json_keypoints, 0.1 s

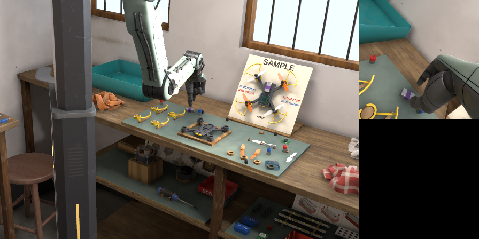R 445 534 69, 2 3 -100, 52 85 4, 19, tips 20 29 149, 20 83 150, 8 53 89, -14 48 80. Base. Camera -202 -1378 838, 27 88 -40, 96 -27 6
{"arm": {"points": [442.1, 529.4, 189.2, 434.7, 516.9, 68.5, 455.1, 550.2, 70.1], "thumb": [19.5, 29.5, 148.9], "index": [20.3, 82.7, 149.7], "middle": [8.1, 52.7, 89.5], "ring": [-13.6, 48.0, 79.7]}, "base": [0.0, 0.0, 0.000]}

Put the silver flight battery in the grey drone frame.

{"arm": {"points": [438.4, 531.7, 178.6, 431.4, 518.8, 57.9, 450.7, 553.1, 59.5], "thumb": [19.7, 29.2, 148.2], "index": [20.2, 83.0, 149.7], "middle": [8.0, 53.0, 89.6], "ring": [-13.6, 48.0, 80.1]}}
